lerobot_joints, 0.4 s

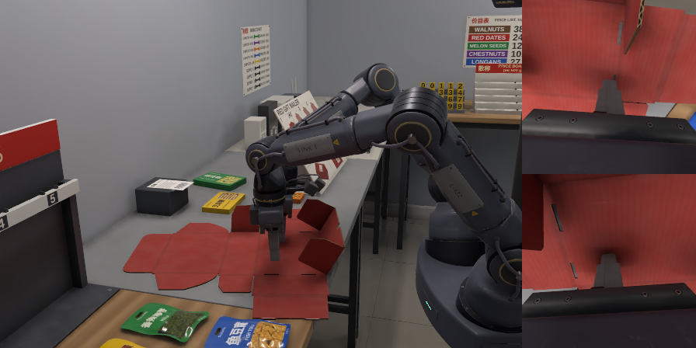R joints -18 42 8 83 -28 64 36, 519 -53 15, 5 0 -100, -2 100 0, 0. L joints -13 40 6 76 -22 75 27, 526 108 46, -6 0 -100, -2 100 0, 0. Torso joints 373. Base. Camera 477 1136 545, 7 -95 -29, -100 -7 -2
{"right_j1.pos": -17.6, "right_j2.pos": 42.0, "right_j3.pos": 7.9, "right_j4.pos": 82.5, "right_j5.pos": -27.8, "right_j6.pos": 64.1, "right_j7.pos": 36.2, "right_grip.pos": 0, "left_j1.pos": -13.3, "left_j2.pos": 40.1, "left_j3.pos": 5.7, "left_j4.pos": 75.5, "left_j5.pos": -22.1, "left_j6.pos": 75.3, "left_j7.pos": 27.5, "left_grip.pos": 0, "t1.pos": 372.5, "forward.pos": 0.0, "left.pos": 0.0, "turn_left.pos": 0.0}

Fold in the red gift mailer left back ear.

{"right_j1.pos": -17.5, "right_j2.pos": 42.5, "right_j3.pos": 7.7, "right_j4.pos": 82.9, "right_j5.pos": -28.0, "right_j6.pos": 63.3, "right_j7.pos": 36.2, "right_grip.pos": 0, "left_j1.pos": -4.8, "left_j2.pos": 44.5, "left_j3.pos": 4.0, "left_j4.pos": 62.4, "left_j5.pos": -23.0, "left_j6.pos": 77.5, "left_j7.pos": 14.8, "left_grip.pos": 0, "t1.pos": 372.0, "forward.pos": 0.0, "left.pos": 0.0, "turn_left.pos": 0.0}
